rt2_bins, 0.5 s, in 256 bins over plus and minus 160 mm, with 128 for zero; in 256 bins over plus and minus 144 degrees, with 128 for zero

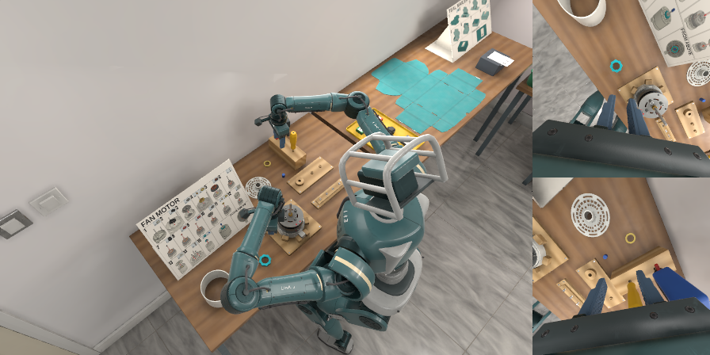R 556 -224 972, -1 0 -100, 84 -54 -1, 52. L 335 166 1026, 2 -1 -100, 51 -86 1, 21. Base. Camera -11 625 2147, 35 -46 -82, -83 -56 -4

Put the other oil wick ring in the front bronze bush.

0 171 140 39 128 128 153 134 118 235 115 128 128 128 205 128 128 128
